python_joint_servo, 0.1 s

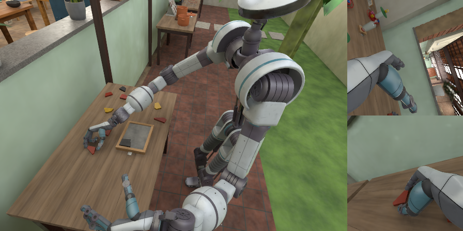R joints 51 27 -69 73 11 -16 112, 808 29 17, 23 80 -56, 96 -28 -1, 34, tips 22 20 153, 22 95 154, 9 54 93. L joints 12 15 40 111 76 -62 57, 607 476 347, 59 -80 13, -80 -54 26, 119, tips 21 13 152, 30 -130 154, 6 -130 154. Torso joints 561. Base. Camera 474 748 949, -14 -72 -68, -99 11 9
right.servo_j([0.892, 0.468, -1.198, 1.279, 0.192, -0.285, 1.961])
right.gripper.move(0.034)
right.move_thumb(0.022, 0.020, 0.153)
right.move_index(0.022, 0.095, 0.154)
right.move_middle(0.009, 0.054, 0.093)
left.servo_j([0.216, 0.253, 0.692, 1.938, 1.322, -1.086, 0.994])
left.gripper.move(0.119)
left.move_thumb(0.021, 0.013, 0.152)
left.move_index(0.030, -0.130, 0.154)
left.move_middle(0.006, -0.130, 0.154)
torso.move(0.561)
base.move(0.000, 0.000, 0.000)

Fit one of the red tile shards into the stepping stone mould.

right.servo_j([0.890, 0.466, -1.196, 1.276, 0.190, -0.285, 1.961])
right.move_thumb(0.022, 0.021, 0.153)
right.move_index(0.022, 0.095, 0.155)
left.servo_j([0.217, 0.254, 0.691, 1.938, 1.322, -1.086, 0.994])
